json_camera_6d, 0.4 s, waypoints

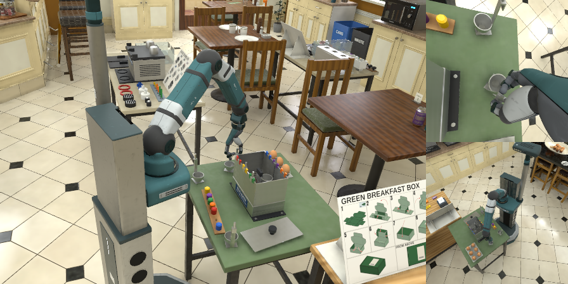R 134 60 1747, 52 83 22, -76 33 55, 27, tips 19 55 116, 23 75 97, 4 120 123. Base. Camera 1033, 5 -86 -51
{"arm": {"position": [0.134, 0.060, 1.747], "rotation": [-0.387, 0.450, -0.805, -0.765, 0.331, 0.553], "gripper": 0.027, "thumb": [0.019, 0.055, 0.116], "index": [0.023, 0.075, 0.097], "middle": [0.004, 0.120, 0.123]}, "base": [0.000, 0.000, 0.000]}

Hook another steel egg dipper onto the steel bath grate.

{"arm": {"position": [0.166, -0.058, 1.653], "rotation": [-0.254, 0.484, -0.837, -0.798, 0.384, 0.464], "gripper": 0.012, "thumb": [0.020, 0.061, 0.113], "index": [0.023, 0.074, 0.097], "middle": [0.004, 0.120, 0.123]}, "base": [0.000, 0.000, 0.000]}
